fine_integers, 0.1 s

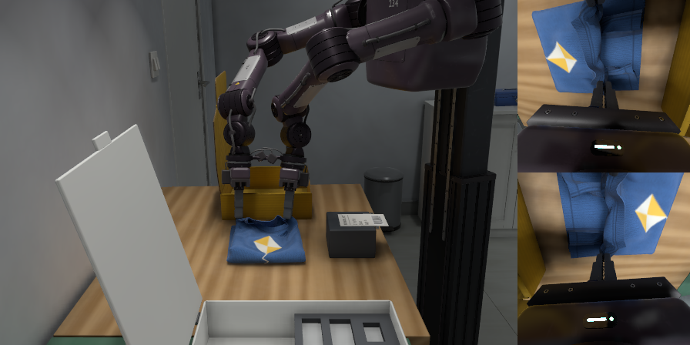R 511 -77 72, 11 21 -97, 17 96 23, 2. L 389 -35 66, 19 19 -96, -46 -85 -26, 3. Base. Camera 813 1104 554, -28 -91 -29, -95 30 -3
51050,-7650,7245,2765,30167,3363,197,38876,-3501,6636,-28037,7293,-2054,341,0,0,0

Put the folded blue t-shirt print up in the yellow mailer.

50826,-8481,5744,2208,29959,3941,408,38651,-4137,5453,-27591,7607,-2061,0,1,-3,0
